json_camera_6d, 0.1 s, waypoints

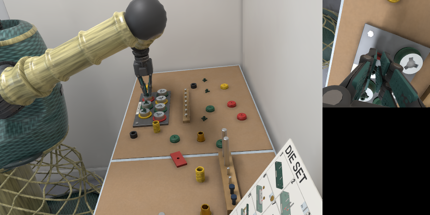R -65 -80 1432, 13 86 49, 99 -11 -6, 10. Base. Camera 676, -13 -86 -49
{"arm": {"position": [-0.065, -0.080, 1.432], "rotation": [0.000, -0.492, 0.871, 0.992, -0.111, -0.062], "gripper": 0.010}, "base": [0.000, 0.000, 0.000]}

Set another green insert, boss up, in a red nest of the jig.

{"arm": {"position": [-0.065, -0.080, 1.432], "rotation": [-0.001, -0.493, 0.870, 0.992, -0.112, -0.062], "gripper": 0.018}, "base": [0.000, 0.000, 0.000]}
